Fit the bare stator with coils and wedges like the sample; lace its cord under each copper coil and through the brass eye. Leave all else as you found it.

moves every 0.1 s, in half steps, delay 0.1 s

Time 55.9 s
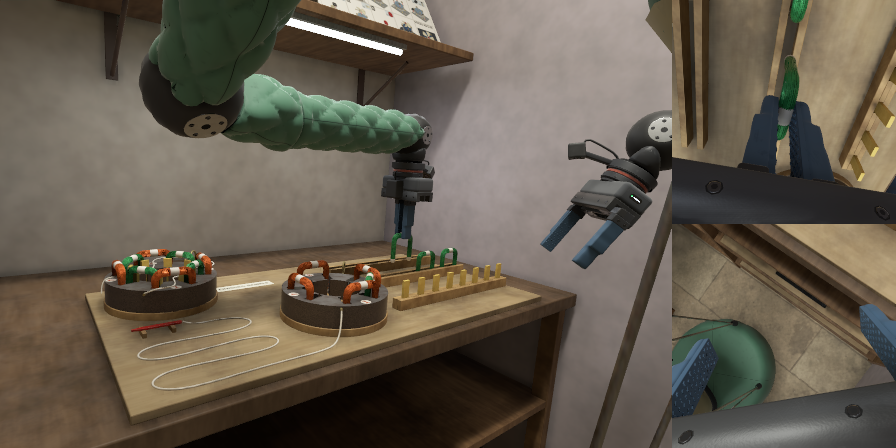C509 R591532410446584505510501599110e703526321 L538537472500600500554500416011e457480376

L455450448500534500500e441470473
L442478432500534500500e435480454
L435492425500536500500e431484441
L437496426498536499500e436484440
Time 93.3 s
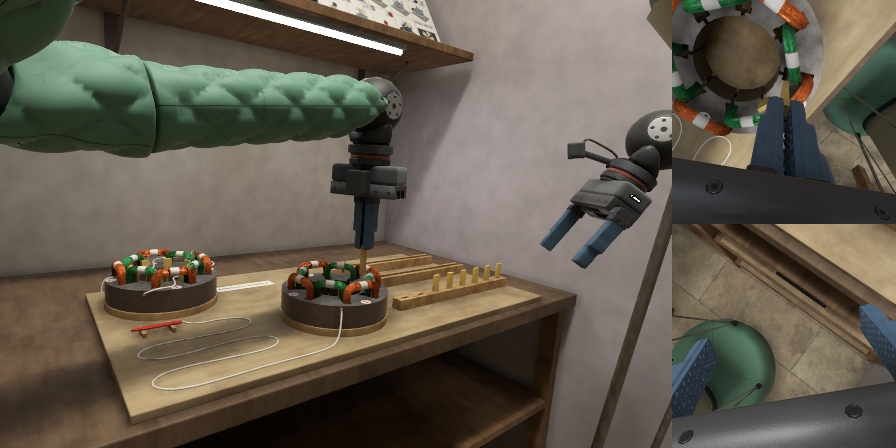C509 R590532410446584505510500600110e703526321 L513534413500600500586500448004e426488323

hold
hold
L501504498
L502512497
L502520497
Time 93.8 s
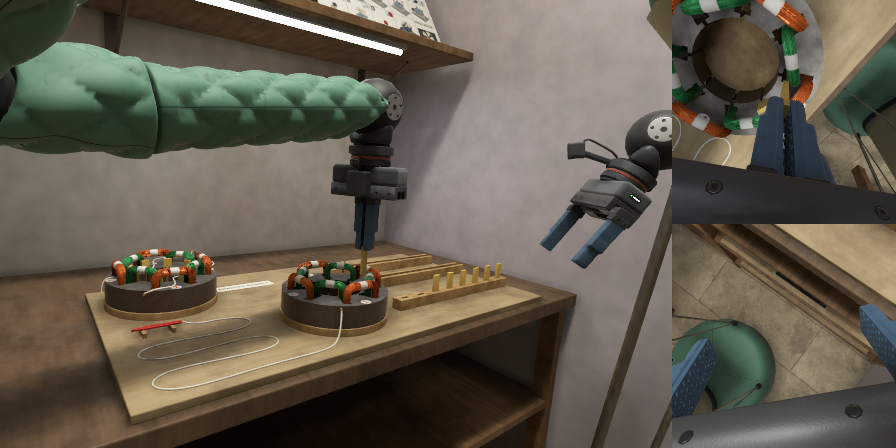C509 R590532410446584505510500599110e703526321 L514535413500600500586500448004e427488323

L499524497
L499522497
L501518498
L501516498
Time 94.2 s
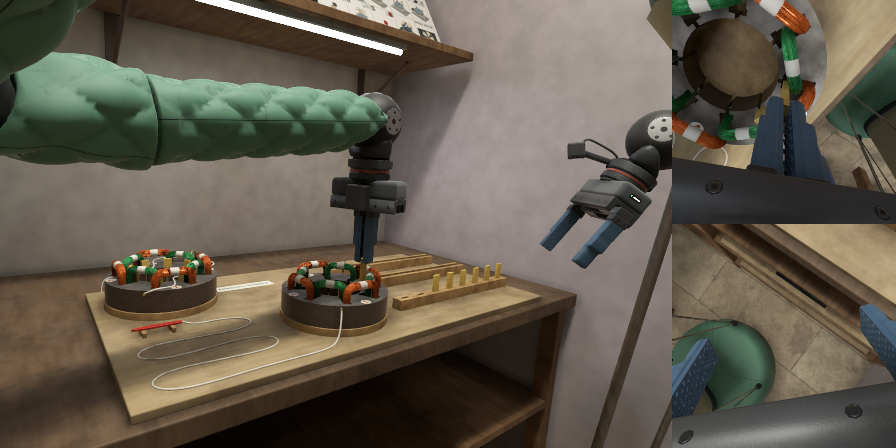C509 R590532410446584505510500599110e703526321 L514540413500600500586500448004e427490322

L500514500
L498514499
L501516498
L501512498
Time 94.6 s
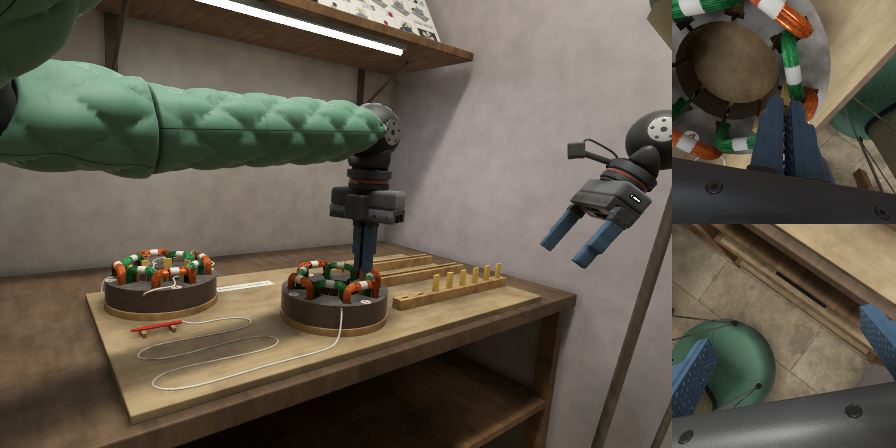C509 R590532410446584505510500599110e703526321 L514544413500600500586500448004e428491321

L501504498500500500510
L501498498500500500509
hold
hold
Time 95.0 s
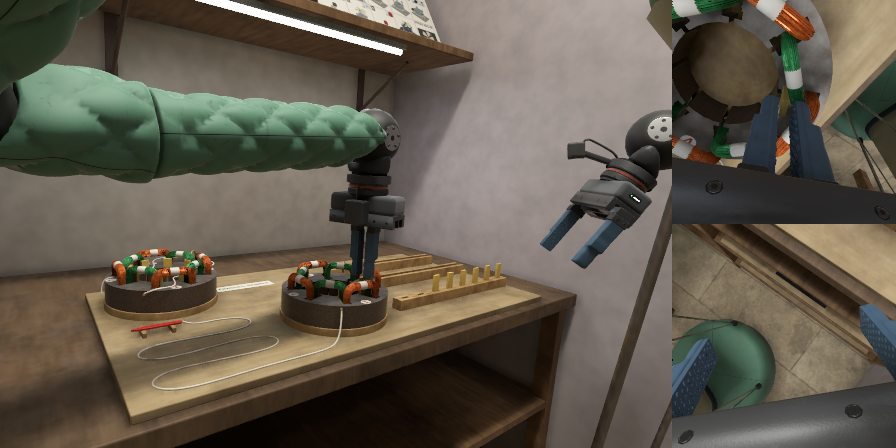C509 R590532410446584505510500599110e703526321 L514545413500600500586500448013e429491321

hold
hold
L512484508500504500509
L527474518500508500500
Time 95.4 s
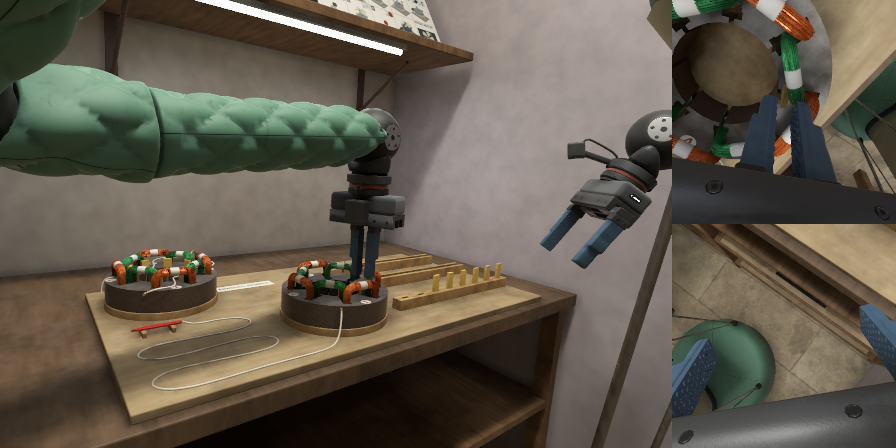C509 R590532410446584505510500599110e703526321 L514545413500600500585500448013e429491321

L548482537500514500500
L565496554500518500500e541508578
L579502562500522500500
L580502564500522500500
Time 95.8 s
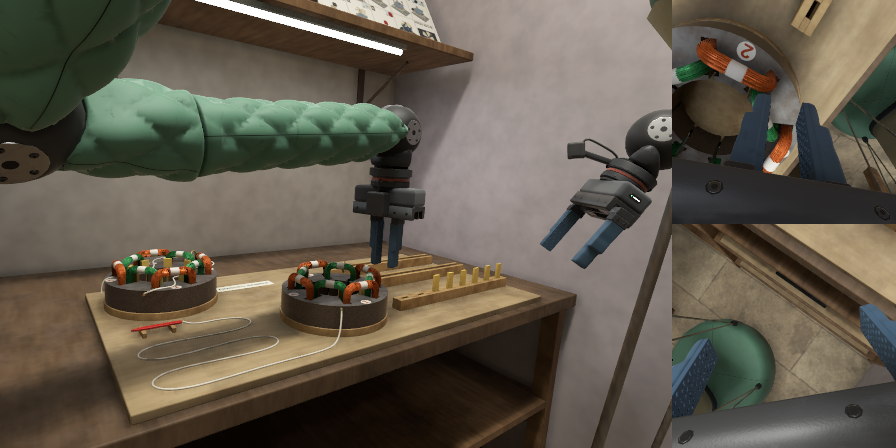C509 R590532410446584505510500599110e703526321 L525543423500600500579500439022e434492333

L583500563501522498500
L578500560503522499500
L571506555502520501500
L563510550500518500500
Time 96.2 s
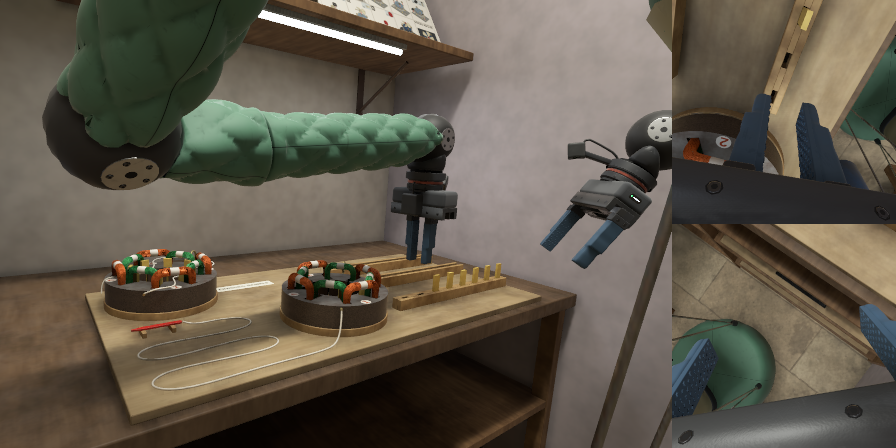C509 R591532410446584505510500599110e703526321 L543544437500600500567500426022e448494351

L546514538501516498500
L533514527501512498500
L517508511
hold
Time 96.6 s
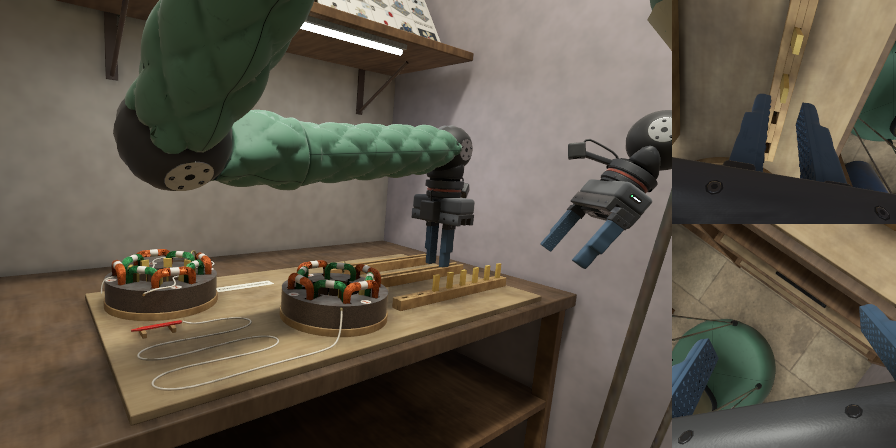C509 R591532410446584505510501599110e703526321 L552547446500600499559499420022e458495361

hold
hold
L499498497
hold
hold
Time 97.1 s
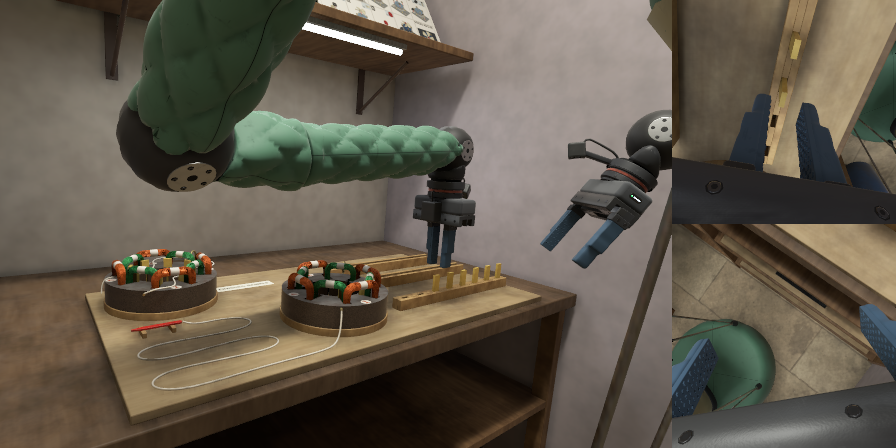C509 R591532410446584505510500599110e703526321 L553547445500600500559500420022e458495362

L497498498
hold
hold
hold
L499510497
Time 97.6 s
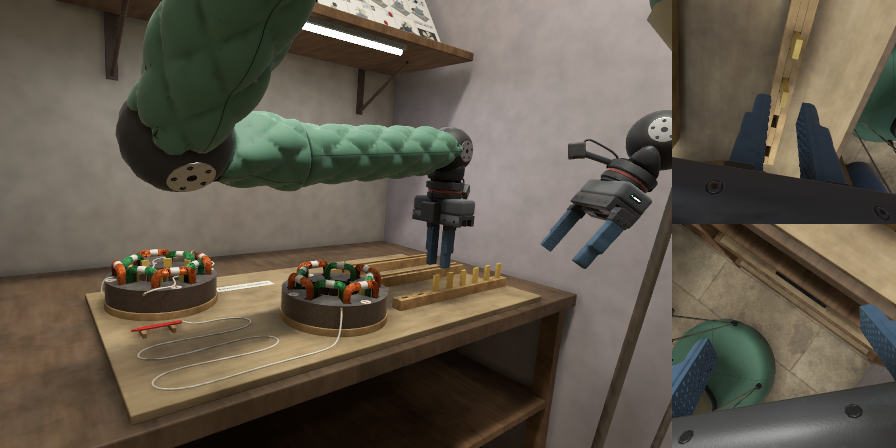C509 R591532410446584505510500599110e703526321 L552547446500600500559500420022e458495362

L499524497502500501500
L499526497
L499520497
L499510497
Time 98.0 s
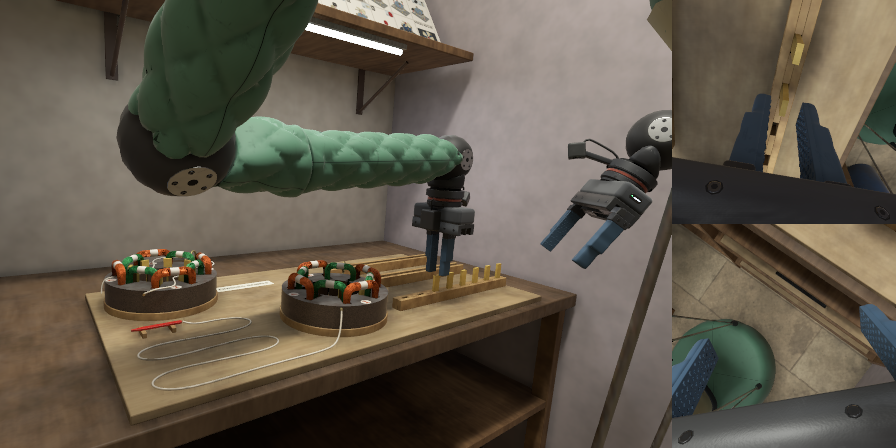C509 R591532410446584505510500599110e703526321 L552552446500600500559500419022e459496361

L499502497
hold
L499498497500500500478
hold
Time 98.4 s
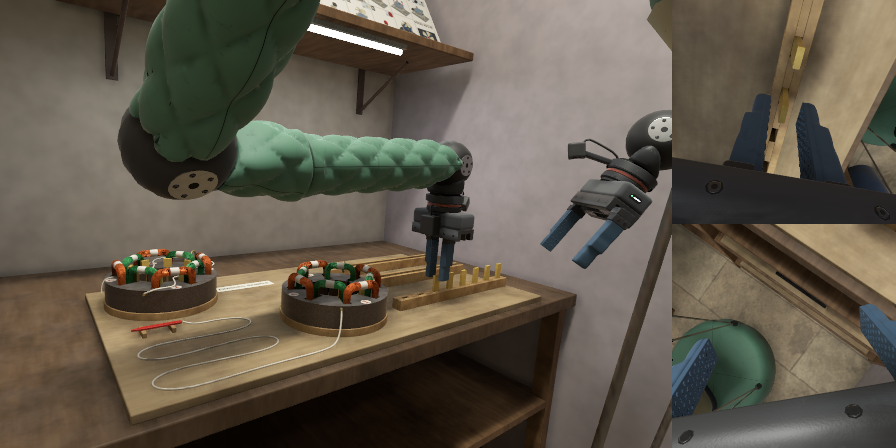C509 R591532410446584505510500599110e703526321 L552554445500600500559500420022e459497360

hold
hold
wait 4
L498496496
hold
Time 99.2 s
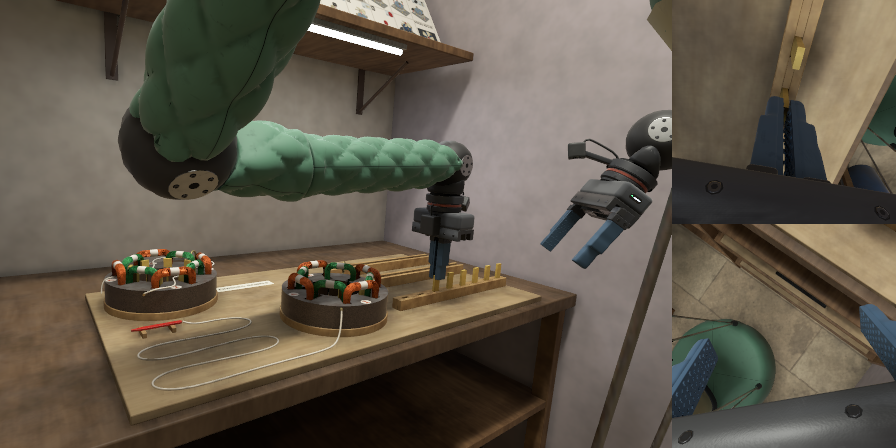C509 R591532410446584505510500599110e703526321 L552554445500600500559500420004e459497360

hold
hold
L498476499
L498454499e493482514
L499440497500496500500e493480517
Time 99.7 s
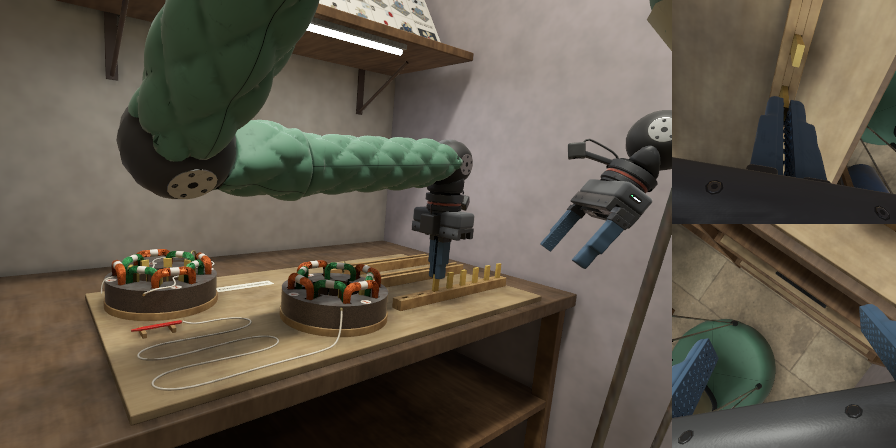C509 R591532410446584505510500599110e703526321 L552552445500600500559500420004e459496361

L499438497500488500500e496486514
L496438495500476500500
L491446492500468500500
L483452486500464500500
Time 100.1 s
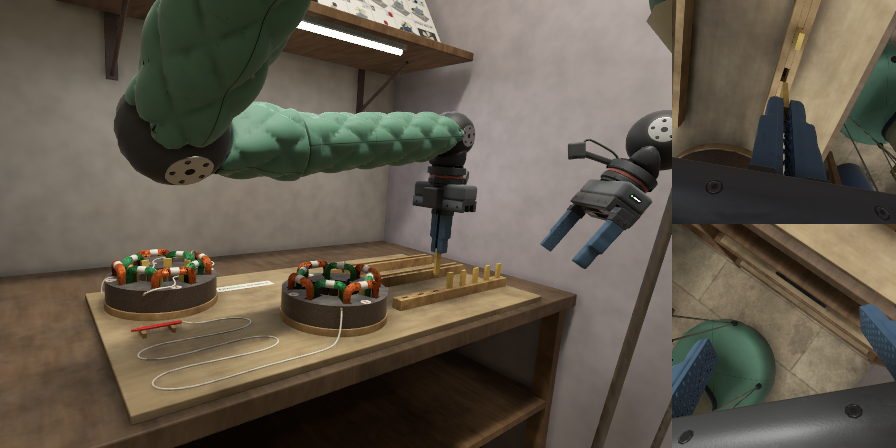C509 R591532410446584505510500599110e703527321 L552539445500600500567500426004e457493363

L470462480500462500500
L462476474500462500500
L454488472500462500500
L454494469500462500500
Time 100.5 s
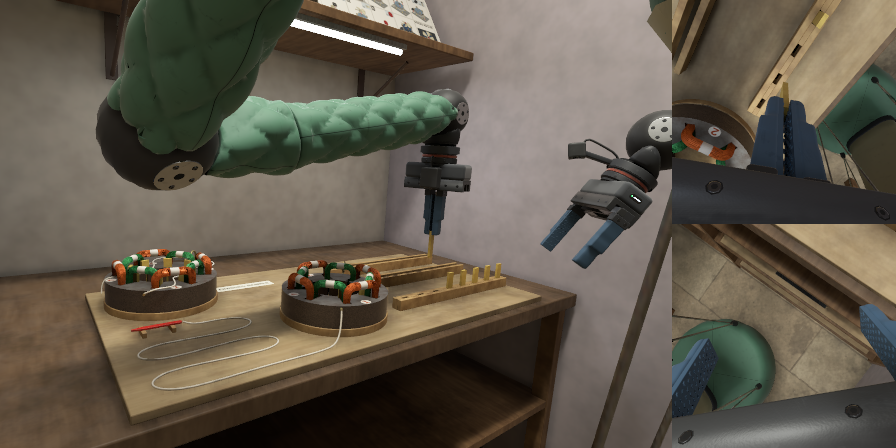C509 R591532410446584505510500600110e703527321 L546531442500600501585500447004e454495358

L452496470500462500500
L455498470500462500500
L455498470500462500500
L454498472500462500500
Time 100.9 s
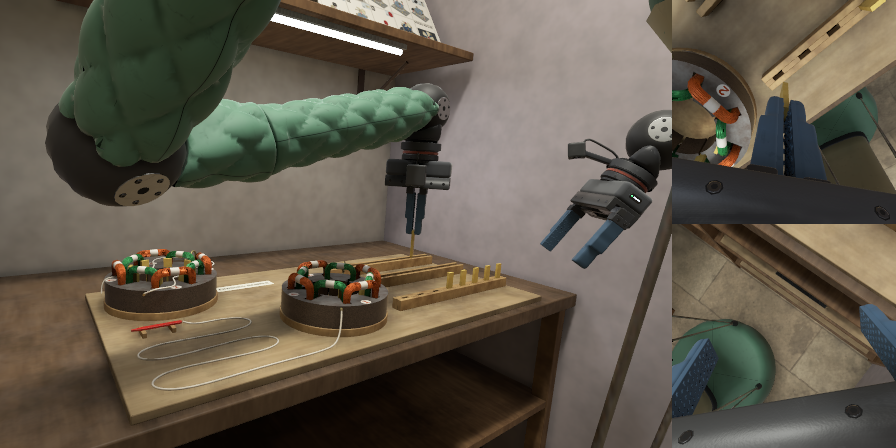C509 R591532410446584505510500599110e703527321 L536531436500600500597500474004e449498347

L452498470500464500500e466488465
L455500470500464500500e454472472
L454498472500464500500e462482467
L452498470498464499500
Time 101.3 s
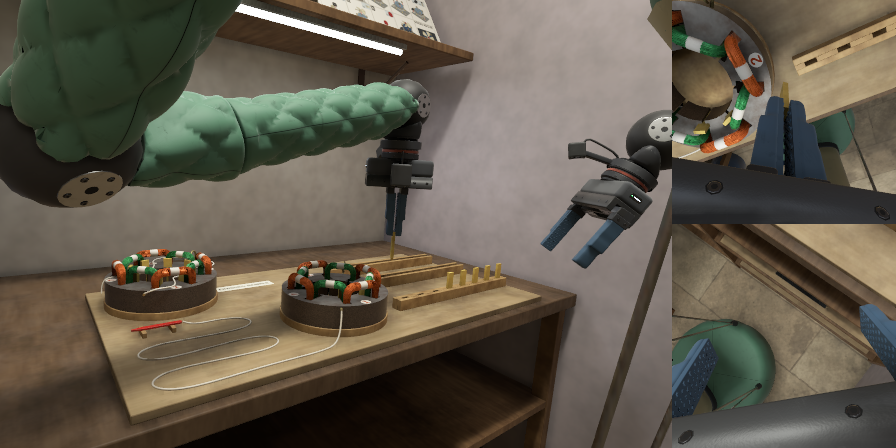C509 R591532410446584505510500599110e703526321 L526531430500600501600500502004e442497339

L455500470500470500500
L463508475500482500500
L476516482
L488510492
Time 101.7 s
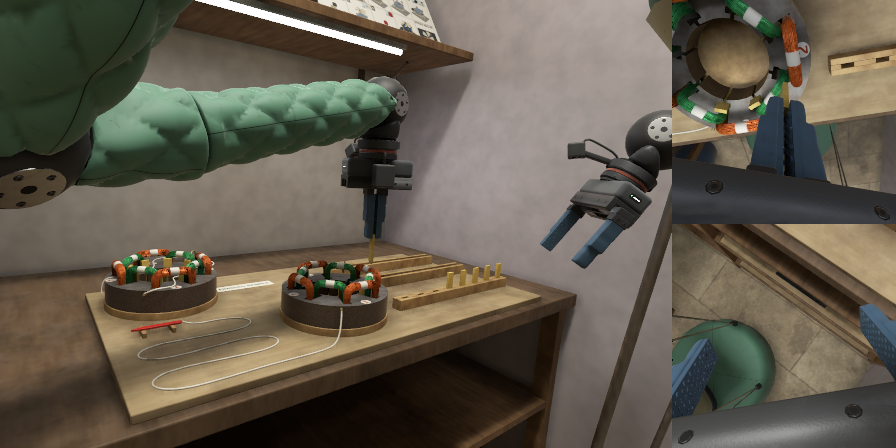C509 R591532410446584505510500599110e703526321 L517532424500600500597500524004e437497329

L497502498
hold
hold
hold
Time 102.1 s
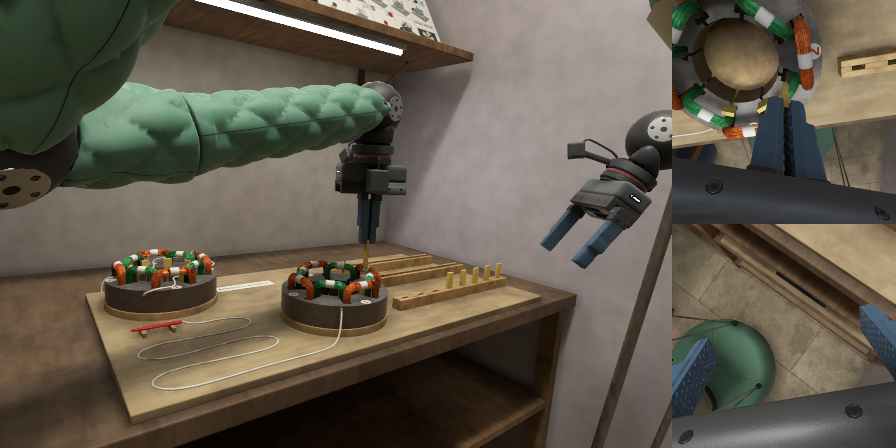C509 R590532410446584505510500599110e703527321 L515534423500600500597500524004e436497327

L501498496
hold
L501500496
hold
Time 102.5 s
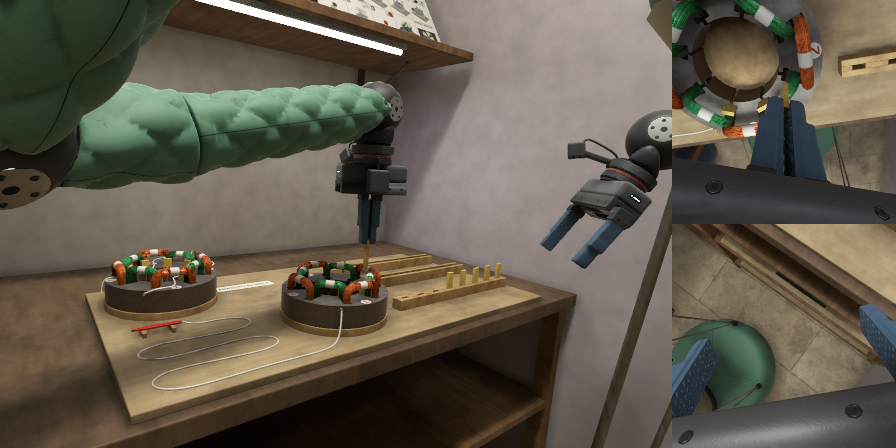C509 R591532410446584505510500599110e703526321 L515534423500600500597500524004e436497327

L501498498
hold
hold
L501504498
L500510500
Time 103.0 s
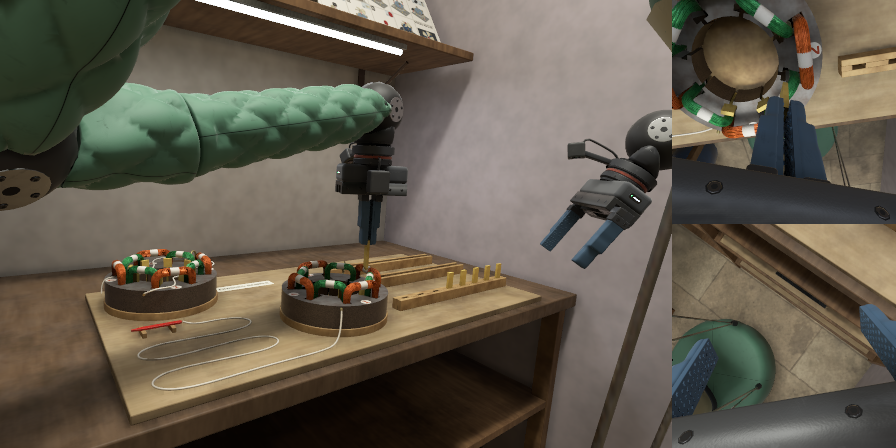C509 R591532410446584505510500599110e703526321 L515534423500600500597500524004e436497327

L500518500
L501522498
L502522497
L501520498
